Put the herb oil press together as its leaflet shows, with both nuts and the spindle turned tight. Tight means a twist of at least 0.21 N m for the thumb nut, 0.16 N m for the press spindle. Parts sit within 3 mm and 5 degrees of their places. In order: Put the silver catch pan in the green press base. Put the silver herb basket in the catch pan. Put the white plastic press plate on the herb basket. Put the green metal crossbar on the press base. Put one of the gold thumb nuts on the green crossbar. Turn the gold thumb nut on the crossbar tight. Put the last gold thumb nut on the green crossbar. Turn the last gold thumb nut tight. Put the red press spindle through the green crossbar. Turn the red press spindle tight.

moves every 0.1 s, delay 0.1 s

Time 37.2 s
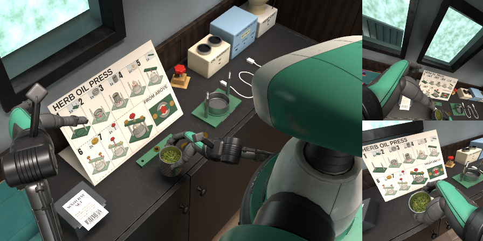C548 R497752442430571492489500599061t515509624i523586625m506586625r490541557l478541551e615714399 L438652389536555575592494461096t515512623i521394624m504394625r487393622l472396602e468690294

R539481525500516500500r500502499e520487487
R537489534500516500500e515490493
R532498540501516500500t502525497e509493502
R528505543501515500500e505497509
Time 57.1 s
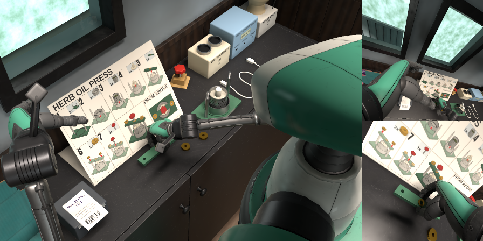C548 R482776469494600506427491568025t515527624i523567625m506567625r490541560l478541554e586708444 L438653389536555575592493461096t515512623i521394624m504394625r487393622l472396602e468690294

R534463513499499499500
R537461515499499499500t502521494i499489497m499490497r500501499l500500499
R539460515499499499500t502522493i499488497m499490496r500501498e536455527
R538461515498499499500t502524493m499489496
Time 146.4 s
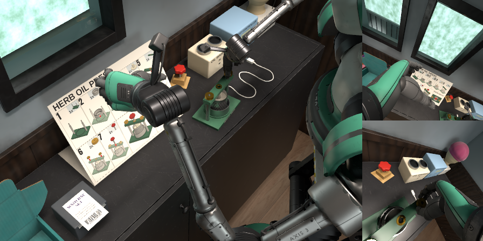C548 R542752530499600500528500596023t515528624i524564625m506566625r490543556l478542551e603665535 L474652416515556582599494486096t515512623i521394624m504394625r487393622l472396602e528690332

R501500499500516499500t500499500i500501500m500501500
R502500499500494500500t500498500i500501500m500501500
R502500499500471500500t500498500i500502499m500502500
R502499499500454500500t500497500i500503500m500503500
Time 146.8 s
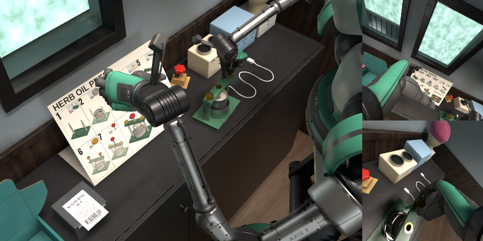C548 R542752530500600500540500592027t515526624i524566626m506568625r490543556l478542551e603666535 L474653416515555582599493486096t515512623i521394624m504394625r487393622l472396602e528690332

R501499500500444500500t500493500i499509500m500507500r500498503l500499501
R501499500500441501500t500494500m500505500r500498506l501498505
R500499500500441501500i500505500r500498506l501499504
R501499500501440501500r500500503l501499506
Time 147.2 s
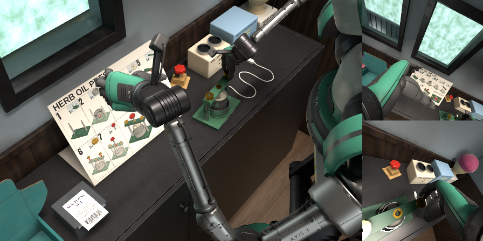C548 R542752529500600499465501594040t515520624i524575626m506575625r490541560l478540554e617654536 L474652416515555582599494486096t515512623i521394624m504394625r487393622l472396602e528690332

R501499500501440501500r500500502
R501500500500441500500r500500502l500499504e522476495
R501499501500452500500l500500502
R500498502500469501500r500500502
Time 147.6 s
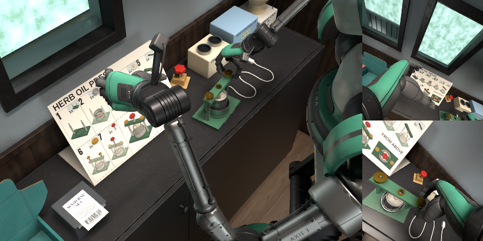C548 R543752529501600500408501538041t515519624i524575626m506575625r490540564l478539559e625645534 L474652416515555582599493486096t515512623i521394624m504394625r487393622l472396602e528690332

R500500501499482501500r500500502
R499499501499486501500
R500499501500487500500
R500499500500487500500
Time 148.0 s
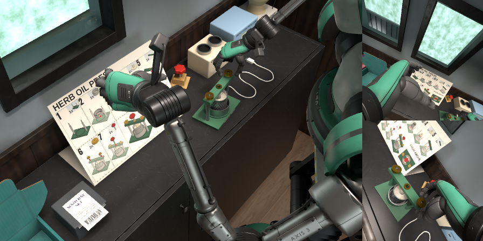C548 R543752529500600500401500511041t515519624i524575626m506575625r490540566l478539560e624643534 L474653416515555582599494486096t515512623i521394624m504394625r487393622l472396602e529690331

R500499500500487500500
R500499501500487501500
R500499501500487501500
R500499502500485500500
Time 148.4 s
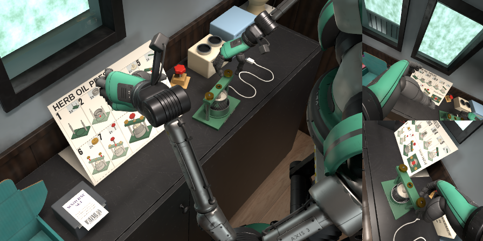C548 R543752530500600500400500492041t515519624i524575626m506575625r490540566l478539560e619638534 L474652416515555582599494486096t515512623i521394624m504394625r487393622l472396602e529690331

R500500500500483500500
R500501499500481500500
R500500499500481500500e479494499
R501500500500480500500
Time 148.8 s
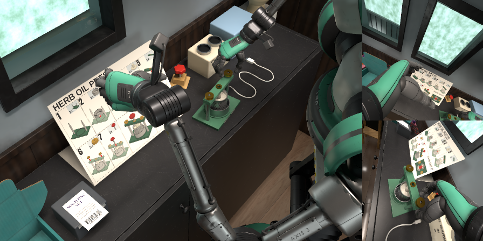C548 R542752530499600500405500468041t515519624i524575626m506575625r490540566l478539560e607633534 L474652416515556582599494486096t515512623i521394624m504394625r487393622l472396602e528690331

R501500500500479500500t500501500i500498500m500498500
R501500500500468500500t500503500
R500500500501454500500t500501500
R500500501501444499500t500504500i500494500m500495500
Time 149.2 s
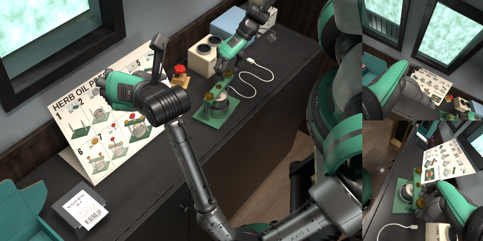C548 R543752530499600500425499434038t515520624i524574626m506573625r490540566l478539560e597633534 L474652416515555582599494486096t515512623i521394624m504394625r487393622l472396602e528690332

R500499501500443499500t500504500
R500500500500453499500t500504500i500494500m500495500
R500500499500467500500t500504500i500496500m500495500
R501499499500489500500t500504500i500499500
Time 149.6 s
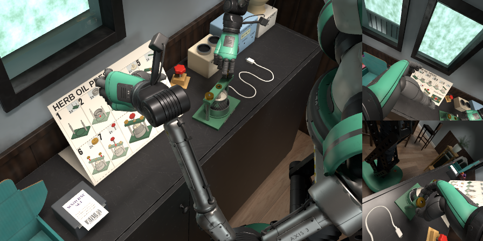C548 R542752530500600500488500401029t515524624i524568626m506568625r490540566l478539560e583637531 L474653416515556582599493486096t515512623i521394624m504394625r487393622l472396602e528690332

R501499500500510500500t500504500m501500500
R501500500499533500500t500502499i499496499m500498499
R501500501499549500500t501506498i499494498m500495498r500500497l501500498e537490507
R501500500499557500500t501508498i499493499m500494498
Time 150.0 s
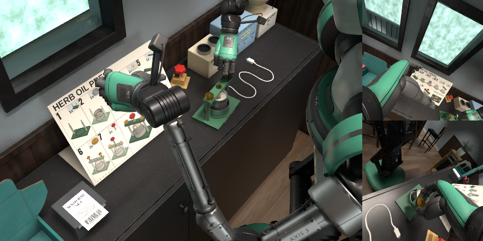C548 R542752530500600500466500406025t514527624i524566626m506567626r490540566l478539559e592635533 L474653416515555582599493486096t515512623i521394624m504394625r487393622l472396602e528690332

R501500500500558500500t502509498i499493499m500493498r500500497l501500497
R500500500500547500500t502510497i499492498m500493497r500500497
R501500500500533500500t502512497m499493497l501500498
R501500500500524500500t502513497m499493497r500500497l500500498
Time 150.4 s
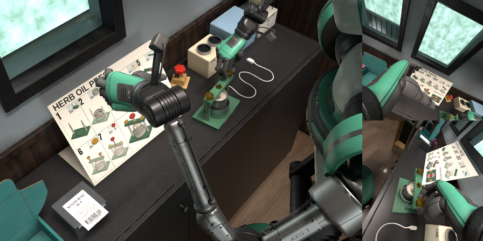C548 R542752529500600500412500452023t515528624i524565626m506566625r490540562l479539556e606633534 L474652416515555582599494486096t515512623i521394624m504394625r487393622l472396602e528690332

R500500500500521500500i498492498l500500498
R501500501500521500500r500501497l500500498
R501499501500520500500
R501500500500518500500r500501498l500501498
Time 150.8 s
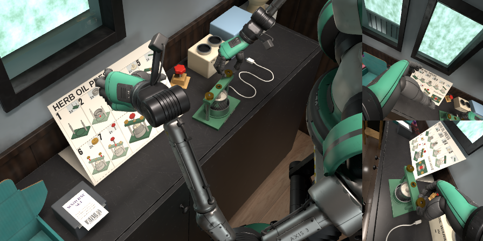C548 R542752530500600499402500481023t516528624i524566626m505565625r490540559l479540554e616636535 L474652416515555582599493486096t515512623i521394624m504394625r487393622l472396602e528690332

R501500500500516500500
R500500499500515499500
R500500499501515499500t501511497r500501499l500501499
R500500500501516500500
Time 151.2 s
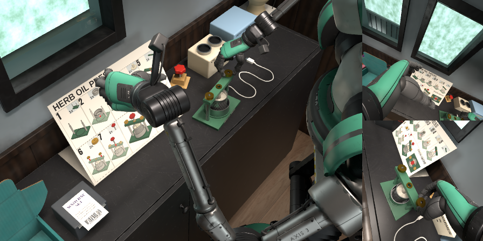C548 R542752529500600499400500504023t515528624i524566626m505566625r490541557l478541552e624643534 L474652416515555582599494486096t515512623i521394624m504394625r487393622l472396602e528690332

R500500500500516500500
R501500500500517500500r500501499
R500501500500529500500e496507501
R500501500500545500500
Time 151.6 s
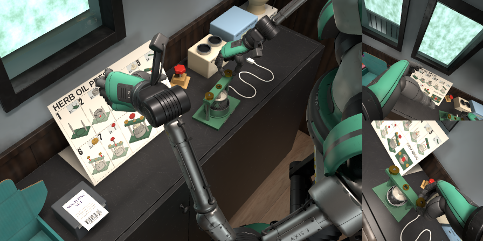C548 R542752529500600500404500529023t515528624i524566626m505566625r490542556l478541551e625645534 L474652416515555582599494486096t515512623i521394624m504394625r487393622l472396602e528690332

R500500500500556500500
R500500500500559500500
R500500499500559499500
R500500499500559499500
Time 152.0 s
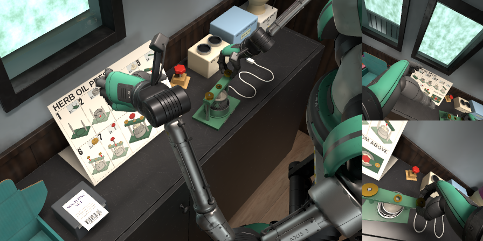C548 R542752530499600500451500587023t515528624i524565626m505565625r490543556l478541551e617655536 L474652416515555582599494486096t515512623i521394624m504394625r487393622l472396602e528691332

R500500499500560499500
R500500499500559499500t501511497i499493498m500495498e461525497
R500500499499548499500t500505499i500497499m500498499
R500500499499534499500t500499500i500501500m500501500
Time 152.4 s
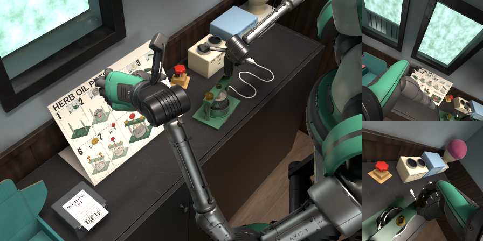C548 R542752530499600500531500595023t515528624i524565626m505565625r490543556l478541551e602665535 L474652416515555582599493486096t515512623i521394624m504394625r487393622l472396602e528690332

R501501499500519499500m500501500
R501500499500508500500t500498500i499502500m500501500
Rt500498500i499502500m500502500
Rt500495500i500504500m500504500r500500501
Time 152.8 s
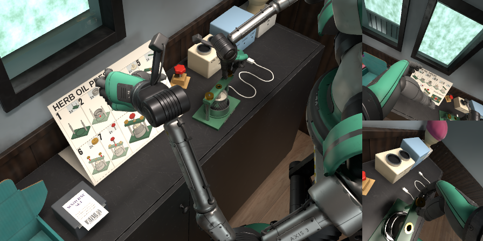C548 R542752530500600500553500585027t515526624i524568626m505567625r490543556l478541551e600667534 L474652416515555582599494486096t515512623i521394624m504394625r487393622l472396602e528690332

Rt500494500i500508499m500507500r500497503l501499504
Ri500506499r500498506l500499503
Rt500497500i500503500m501504500r500499504l500498506
R500500500500496500500r500500503
